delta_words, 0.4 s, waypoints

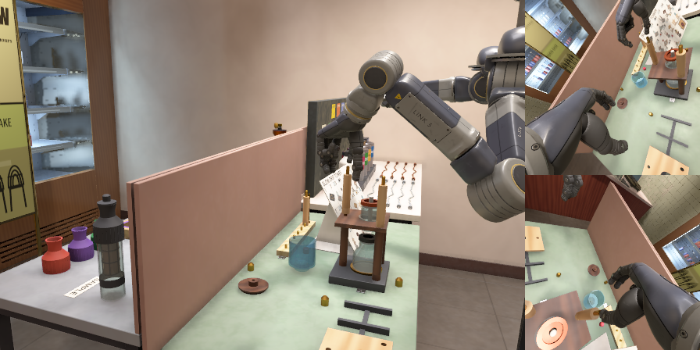R 225 201 1176, 0 100 0, -94 0 -33, 51, tips 15 14 124, 24 80 125, 7 80 125, -10 40 66, -21 39 60. L 176 176 881, 0 100 0, 48 0 -88, 72, tips 16 -3 124, 24 -90 126, 7 -90 125, -10 -40 66, -21 -39 59. Base. Camera 559, 0 21 98, 100 -1 0

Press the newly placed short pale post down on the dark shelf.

R left 4 down 8 near 1 tipaway 0 close 1t500500500i500500500m500500500r500500499l500500500 L right 0 close 1t500499500i500500500m500500500r500500500l500500500 B500500500
